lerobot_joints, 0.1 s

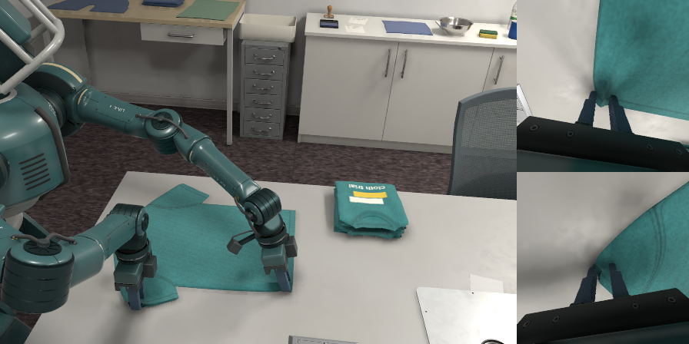R joints 95 37 -115 125 -99 70 -93, 334 -120 744, 0 0 -100, -2 100 0, 23. L joints 87 -14 -120 27 -77 62 -137, 645 -24 746, 28 1 -96, -1 100 0, 22. Torso joints 267. Base. Camera 648 -914 1559, -7 86 -51, 99 10 3
{"right_j1.pos": 95.2, "right_j2.pos": 37.0, "right_j3.pos": -114.6, "right_j4.pos": 124.9, "right_j5.pos": -98.9, "right_j6.pos": 69.9, "right_j7.pos": -92.7, "right_grip.pos": 20, "left_j1.pos": 87.0, "left_j2.pos": -13.6, "left_j3.pos": -119.7, "left_j4.pos": 27.1, "left_j5.pos": -76.6, "left_j6.pos": 62.4, "left_j7.pos": -137.0, "left_grip.pos": 20, "t1.pos": 267.2, "forward.pos": 0.0, "left.pos": 0.0, "turn_left.pos": 0.0}

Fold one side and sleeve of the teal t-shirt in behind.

{"right_j1.pos": 94.9, "right_j2.pos": 36.4, "right_j3.pos": -114.6, "right_j4.pos": 124.8, "right_j5.pos": -99.3, "right_j6.pos": 69.9, "right_j7.pos": -92.0, "right_grip.pos": 16, "left_j1.pos": 87.0, "left_j2.pos": -13.0, "left_j3.pos": -119.7, "left_j4.pos": 27.7, "left_j5.pos": -76.7, "left_j6.pos": 62.2, "left_j7.pos": -136.9, "left_grip.pos": 16, "t1.pos": 266.9, "forward.pos": -0.1, "left.pos": 0.0, "turn_left.pos": 0.0}
